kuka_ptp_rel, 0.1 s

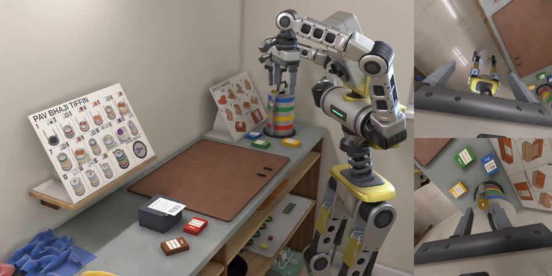R joints 70 131 -61 91 104 -103 -59, 98 -636 284, 1 0 -100, 40 -92 0, 42. L joints 158 13 -130 67 -26 106 -141, 389 109 507, 0 0 -100, 0 -100 0, 110. Torso joints 477. Base. Camera 1001 1452 928, -24 -89 -38, -97 26 0

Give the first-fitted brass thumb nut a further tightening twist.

R: PTP_REL {A1 0.01, A2 -0.08, A3 -0.07, A4 -0.12, A5 -0.05, A6 0.01, A7 -0.54}
